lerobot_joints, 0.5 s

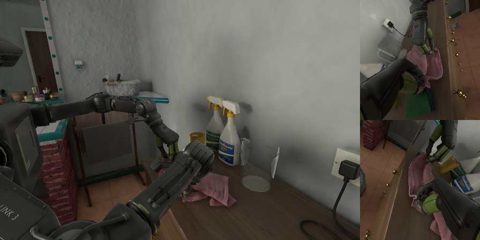R joints 70 53 -63 84 103 -70 -45, 528 -239 16, 2 3 -100, 34 94 3, 0, tips 16 45 121, 23 60 125, 6 58 124, -10 43 56, -22 42 51. L joints 93 15 -89 81 89 -53 6, 533 -80 68, 2 -3 -100, -48 87 -4, 0, tips 15 -42 123, 23 -58 125, 4 -55 124, -10 -44 56, -22 -42 51. Torso joints 330. Camera 282 -696 427, 43 86 -29, 89 -45 -2
{"right_j1.pos": 69.9, "right_j2.pos": 53.2, "right_j3.pos": -62.9, "right_j4.pos": 84.5, "right_j5.pos": 103.4, "right_j6.pos": -70.4, "right_j7.pos": -45.5, "right_grip.pos": 0, "right_thumb_x.pos": 16.3, "right_thumb_y.pos": 44.9, "right_thumb_z.pos": 121.2, "right_index_x.pos": 23.1, "right_index_y.pos": 59.6, "right_index_z.pos": 125.0, "right_middle_x.pos": 5.5, "right_middle_y.pos": 58.2, "right_middle_z.pos": 124.2, "right_ring_x.pos": -10.0, "right_ring_y.pos": 42.7, "right_ring_z.pos": 56.1, "right_little_x.pos": -22.0, "right_little_y.pos": 41.7, "right_little_z.pos": 51.0, "left_j1.pos": 93.4, "left_j2.pos": 15.4, "left_j3.pos": -89.0, "left_j4.pos": 80.8, "left_j5.pos": 89.2, "left_j6.pos": -53.3, "left_j7.pos": 5.6, "left_grip.pos": 0, "left_thumb_x.pos": 14.9, "left_thumb_y.pos": -41.6, "left_thumb_z.pos": 122.5, "left_index_x.pos": 22.9, "left_index_y.pos": -57.5, "left_index_z.pos": 125.1, "left_middle_x.pos": 4.3, "left_middle_y.pos": -55.4, "left_middle_z.pos": 123.7, "left_ring_x.pos": -9.8, "left_ring_y.pos": -43.5, "left_ring_z.pos": 55.7, "left_little_x.pos": -21.9, "left_little_y.pos": -42.0, "left_little_z.pos": 50.9, "t1.pos": 330.0}

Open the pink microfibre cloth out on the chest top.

{"right_j1.pos": 70.3, "right_j2.pos": 53.3, "right_j3.pos": -62.8, "right_j4.pos": 84.8, "right_j5.pos": 103.2, "right_j6.pos": -71.0, "right_j7.pos": -44.8, "right_grip.pos": 0, "right_thumb_x.pos": 18.3, "right_thumb_y.pos": 64.1, "right_thumb_z.pos": 112.0, "right_index_x.pos": 21.1, "right_index_y.pos": 44.6, "right_index_z.pos": 118.9, "right_middle_x.pos": 5.5, "right_middle_y.pos": 46.3, "right_middle_z.pos": 118.2, "right_ring_x.pos": -10.4, "right_ring_y.pos": 42.8, "right_ring_z.pos": 56.0, "right_little_x.pos": -21.6, "right_little_y.pos": 41.7, "right_little_z.pos": 51.0, "left_j1.pos": 93.5, "left_j2.pos": 15.4, "left_j3.pos": -89.0, "left_j4.pos": 80.9, "left_j5.pos": 89.2, "left_j6.pos": -53.3, "left_j7.pos": 5.6, "left_grip.pos": 0, "left_thumb_x.pos": 18.5, "left_thumb_y.pos": -66.3, "left_thumb_z.pos": 110.6, "left_index_x.pos": 20.5, "left_index_y.pos": -42.5, "left_index_z.pos": 118.9, "left_middle_x.pos": 4.8, "left_middle_y.pos": -43.7, "left_middle_z.pos": 117.7, "left_ring_x.pos": -9.9, "left_ring_y.pos": -43.7, "left_ring_z.pos": 55.4, "left_little_x.pos": -21.5, "left_little_y.pos": -41.5, "left_little_z.pos": 51.5, "t1.pos": 329.9}
